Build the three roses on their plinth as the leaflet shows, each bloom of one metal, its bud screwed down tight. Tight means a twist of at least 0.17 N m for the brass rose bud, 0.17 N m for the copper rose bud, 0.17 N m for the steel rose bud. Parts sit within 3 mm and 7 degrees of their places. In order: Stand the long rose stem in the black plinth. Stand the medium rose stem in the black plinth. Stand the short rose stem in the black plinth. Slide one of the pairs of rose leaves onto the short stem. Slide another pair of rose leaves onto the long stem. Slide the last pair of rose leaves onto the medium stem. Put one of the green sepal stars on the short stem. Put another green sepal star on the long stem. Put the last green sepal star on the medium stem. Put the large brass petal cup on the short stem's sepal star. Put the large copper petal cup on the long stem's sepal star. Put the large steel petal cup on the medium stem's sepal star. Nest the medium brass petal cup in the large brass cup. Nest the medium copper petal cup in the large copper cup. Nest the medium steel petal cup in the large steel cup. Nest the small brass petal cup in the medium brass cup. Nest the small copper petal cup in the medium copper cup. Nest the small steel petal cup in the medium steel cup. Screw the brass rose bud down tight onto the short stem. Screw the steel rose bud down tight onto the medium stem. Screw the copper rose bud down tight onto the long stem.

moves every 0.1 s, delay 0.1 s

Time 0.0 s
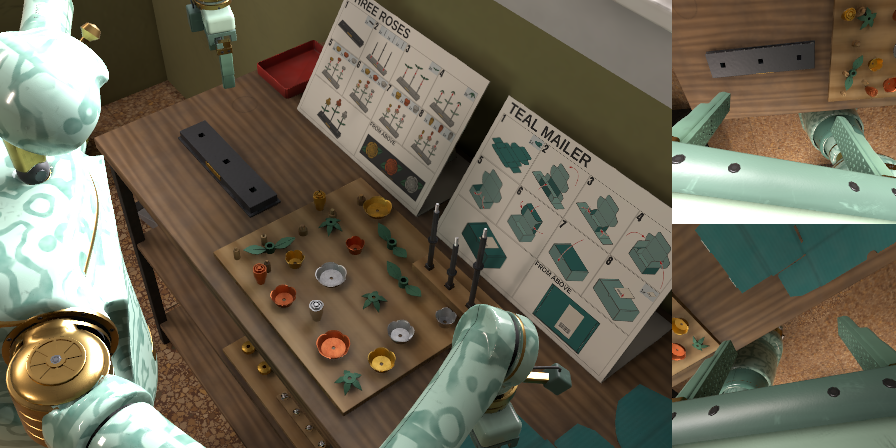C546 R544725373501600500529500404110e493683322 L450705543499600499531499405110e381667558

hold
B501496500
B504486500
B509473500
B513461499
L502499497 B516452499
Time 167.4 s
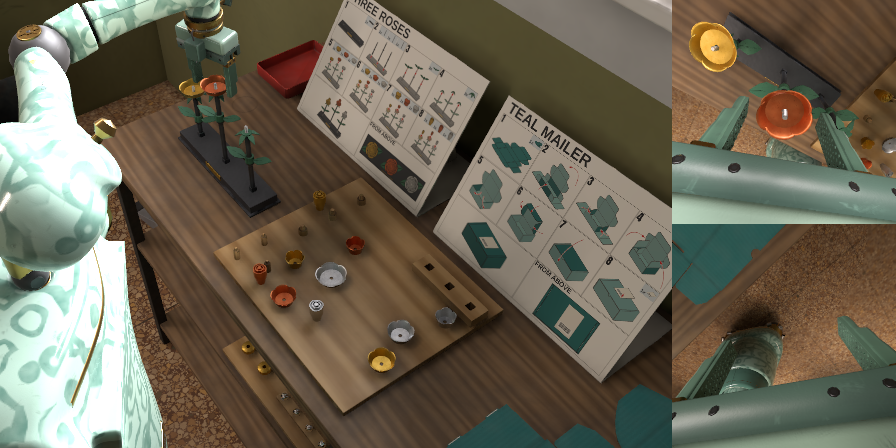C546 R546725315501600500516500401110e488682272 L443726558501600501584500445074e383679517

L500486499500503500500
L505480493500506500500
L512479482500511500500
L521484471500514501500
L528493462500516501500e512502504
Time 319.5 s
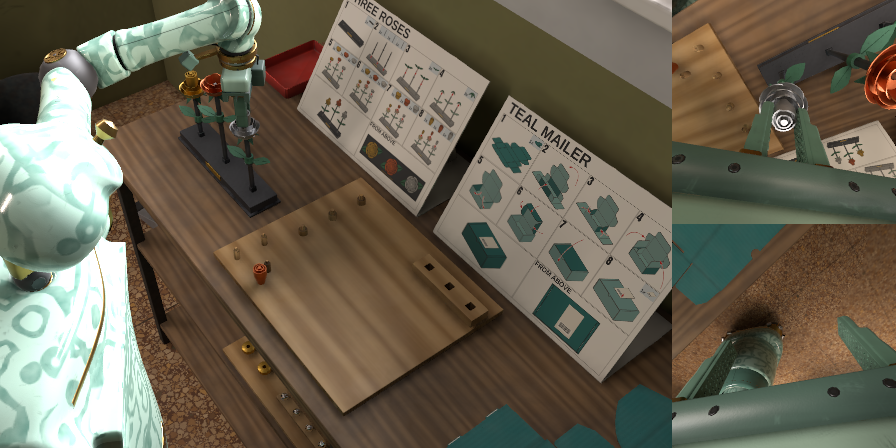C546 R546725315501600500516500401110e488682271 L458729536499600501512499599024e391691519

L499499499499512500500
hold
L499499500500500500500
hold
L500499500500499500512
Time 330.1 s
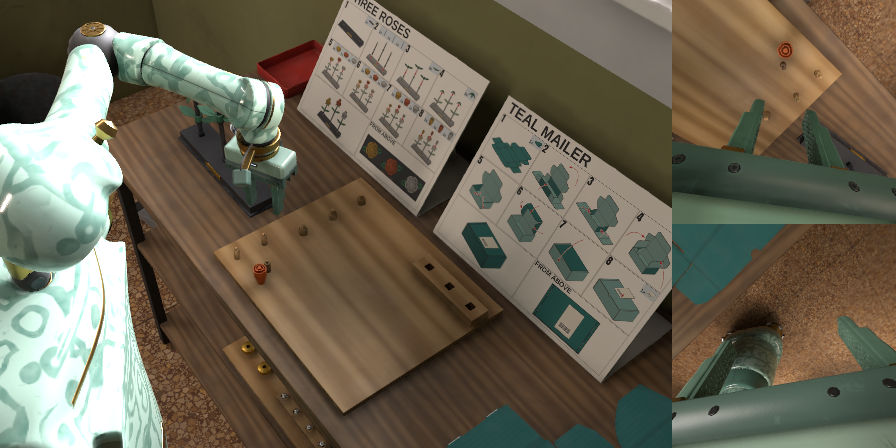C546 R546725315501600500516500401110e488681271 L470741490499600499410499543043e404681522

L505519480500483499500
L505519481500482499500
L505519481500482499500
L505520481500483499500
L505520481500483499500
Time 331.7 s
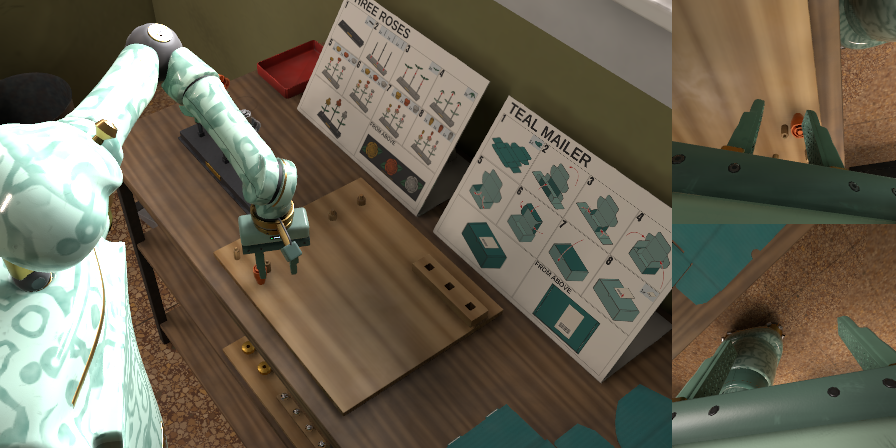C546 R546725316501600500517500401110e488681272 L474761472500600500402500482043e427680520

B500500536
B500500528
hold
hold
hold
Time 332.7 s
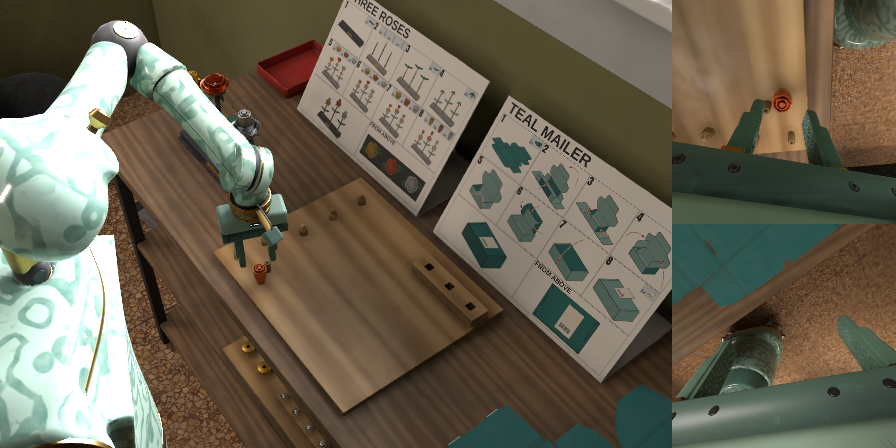C546 R552725330501600500526500403110e498681281 L465761478500600500404500472043e414680522

L500516502
L500518502
L500517501
L500514500
L500510500501500499500
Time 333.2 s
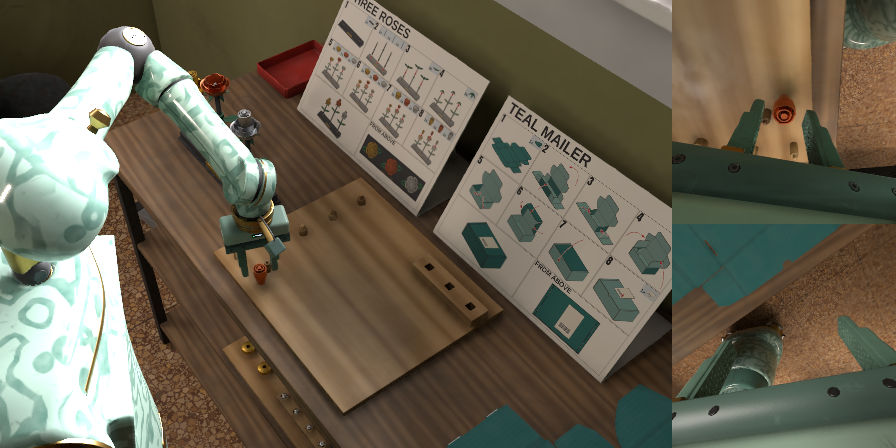C546 R552725330501600500526500403110e498681281 L465769479499600500404499472043e416682521

L499505500
hold
hold
hold
L500500500500500500460
L500500500500500500460
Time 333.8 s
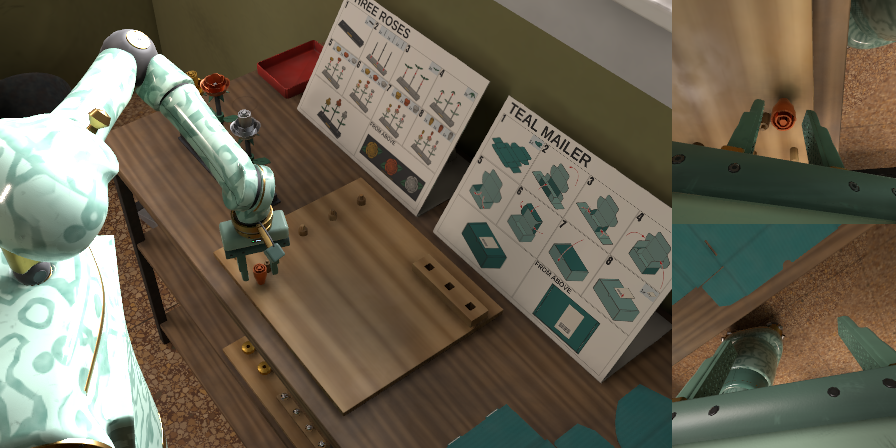C546 R552725330501600500526500403110e498681281 L465771479500600501404500472043e417683521

L500499500500500500472
hold
L500493500500498500500
L499483500500495500500
L498475502499491500500
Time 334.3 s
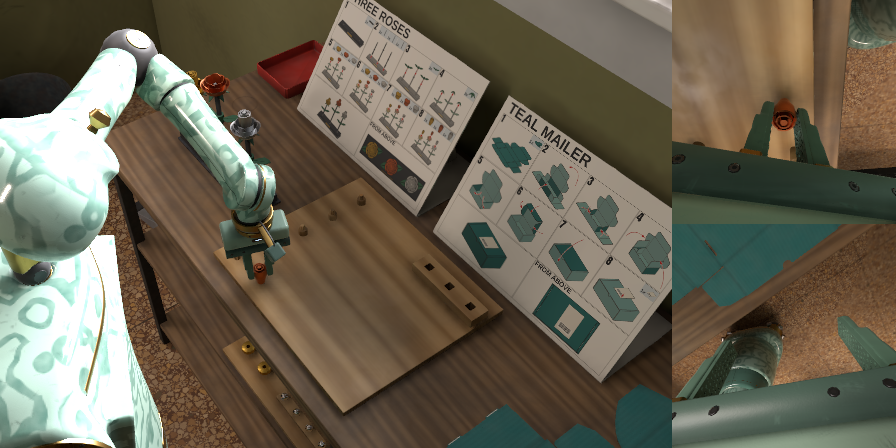C546 R552725330501600500526500403110e498681281 L465770479500600501404500471023e416683521

L497471506499486500500
L496471510500482500500
L495473513500482500500
L494475515500482500500
L494476517500481500500
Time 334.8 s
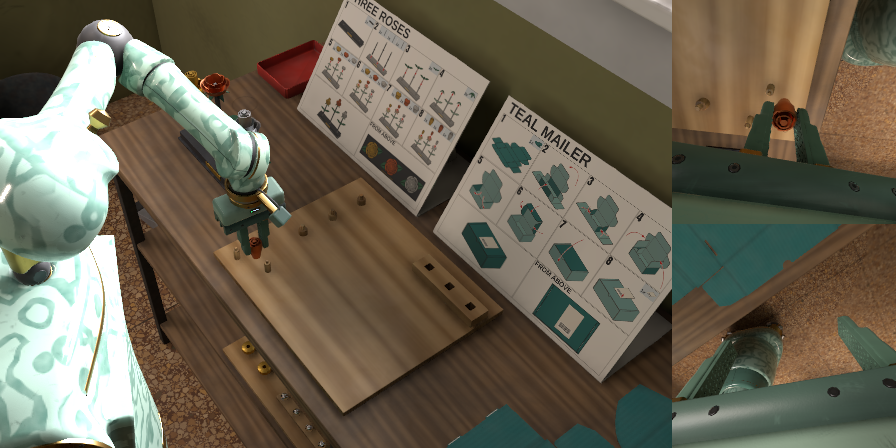C546 R552725330501600500526500403110e498681281 L464756483501600500415500447023e407680522

L494477519500481501500
L493477521500482501500
L493478521500482500500
L493479522500482500500
L493480522500481501500
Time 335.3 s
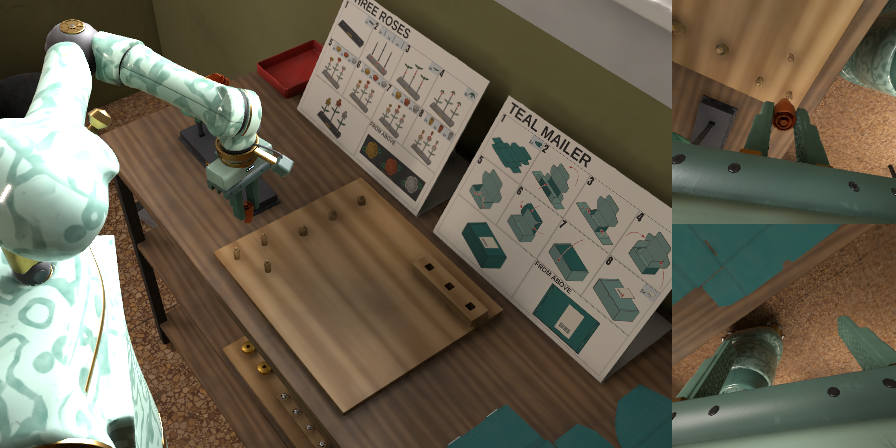C546 R552725330501600500526500403110e498681281 L461743493501600500438500422023e394680522

L494481522500481501500
L494481523501482500500
L493481524501482500500
L492482524500481500500
L493483524500481500500
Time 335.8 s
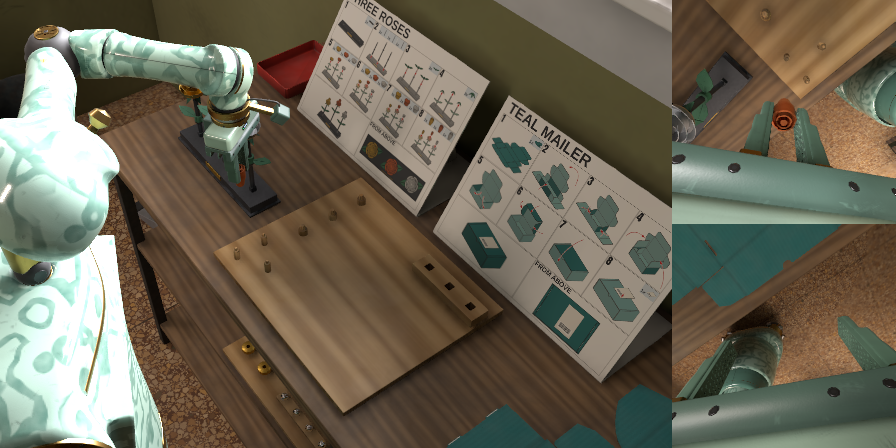C546 R552725330501600500526500403110e498681281 L457733506500600500468500405023e387682520

L493483524500482500500
L493483524500482500500
L493484524500482500500
L493485525500482501500
L493485525500482501500
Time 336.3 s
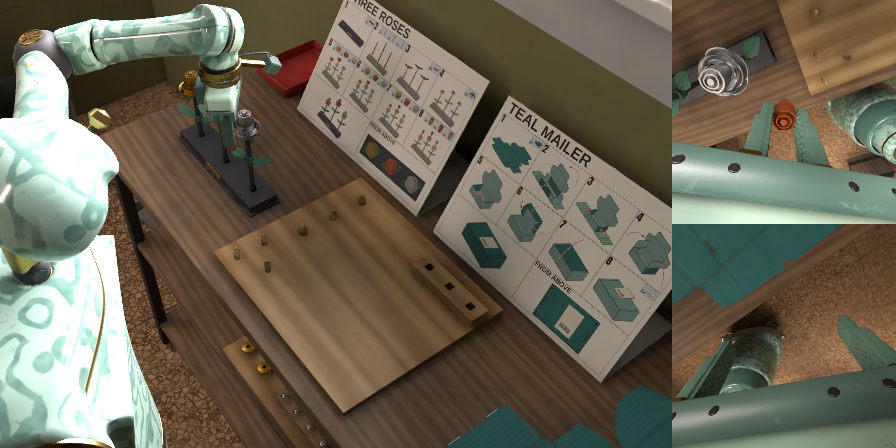C546 R552725330501600500526500403110e498681281 L454724519501600500503500400023e382682519

L493485526501482500500e500502499
L493486526501482500500e500502499
L493487526500482500500e501499500
L493488527500482500500e502497500
L492489527501481500500e503498501
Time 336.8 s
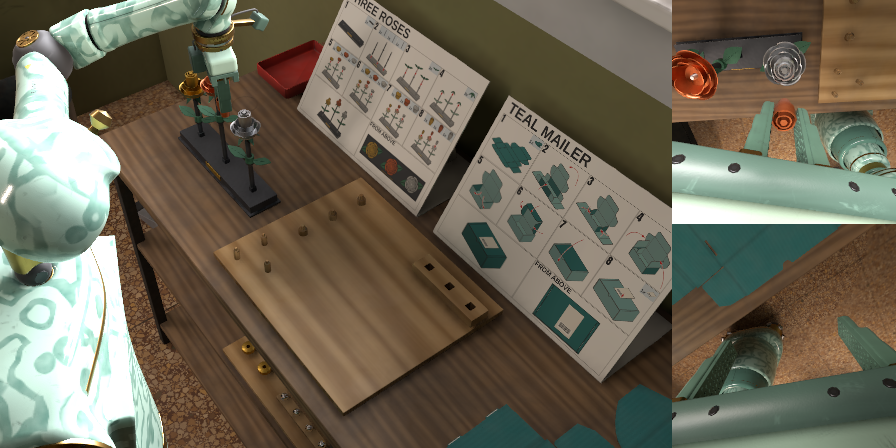C546 R552725330501600500526500403110e498682280 L450716533500600499536499407023e382682519

L493491527501482500500
L493492528500482500500
L492493529500482500500
L492495529501482500500
L493498527501482500500
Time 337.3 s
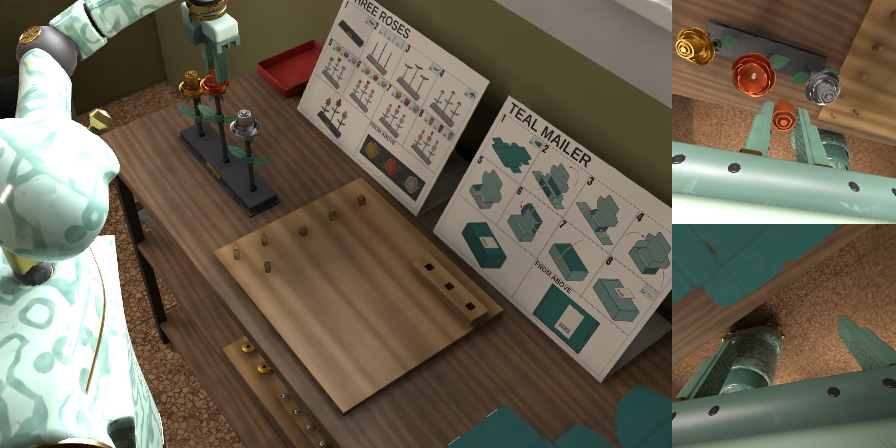C546 R552725330501600500526500403110e498682281 L446712548500600499566499425023e385681520

L494501525501482500500
L495502518501486500500
L497501508501493500500
L499500501
hold
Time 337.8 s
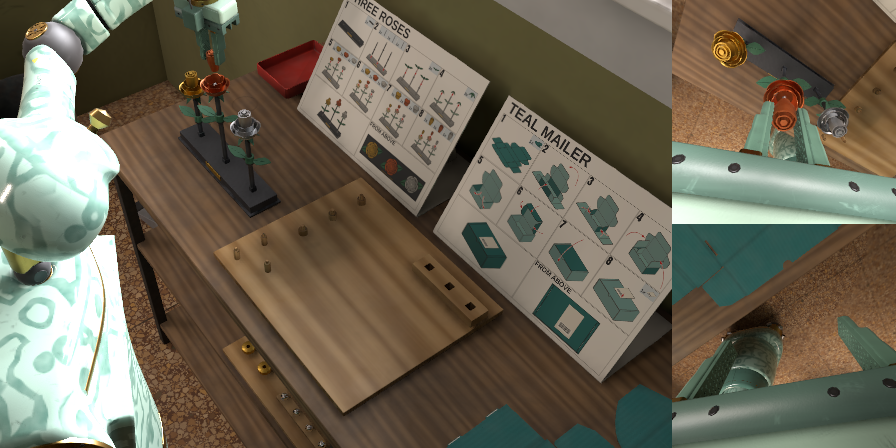C546 R552725330501600500526500403110e498682281 L444712559500600500583500445023e387680521

hold
hold
hold
L499504498
L498508496
L498510495499500501500
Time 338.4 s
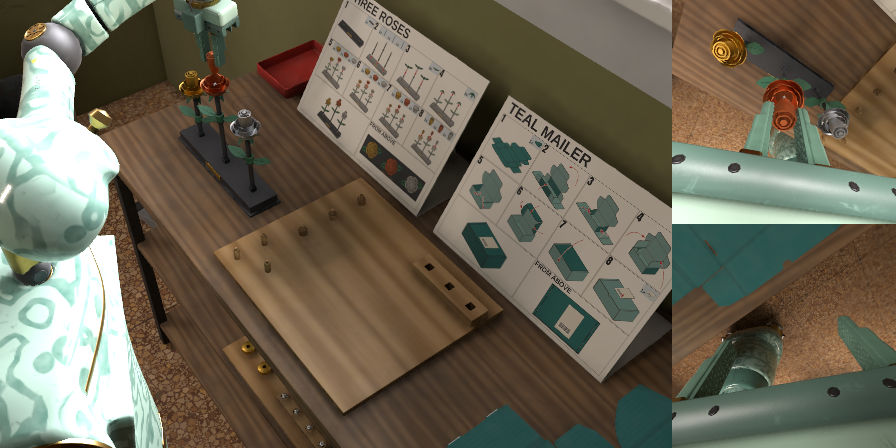C546 R552725330501600500526500403110e498682281 L443713559500600501583500445023e386680520

L499510496
L499508498
L499505500
L500504500
L500505500
